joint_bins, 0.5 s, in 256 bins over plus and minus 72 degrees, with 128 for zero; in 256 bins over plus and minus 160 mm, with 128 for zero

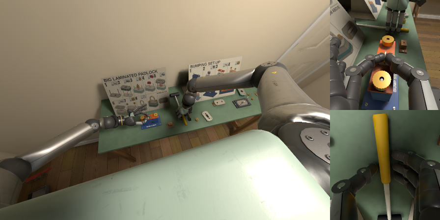R joints 73 47 -109 100 -58 -18 51, 464 -262 868, 5 0 -100, 2 100 0, 25, tips 0 -22 145, 23 20 146, 0 21 147, -23 23 146. L joints 43 43 -81 89 -19 28 125, 482 -3 955, 7 -95 -31, -100 -6 -4, 0, tips 0 7 144, 23 -78 145, 0 -6 146, -23 -79 145. Torso joints 889. Base. Head -16 58. Camera 121 -20 1600, 50 -15 -85, -28 -96 0

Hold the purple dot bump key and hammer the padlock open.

128 128 128 128 128 128 128 32 128 132 128 128 123 127 128 123 128 128 124 128 128 128 128 128 128 128 128 0 128 128 128 128 128 128 128 128 128 128 128 128 128 128 128 128 128 128
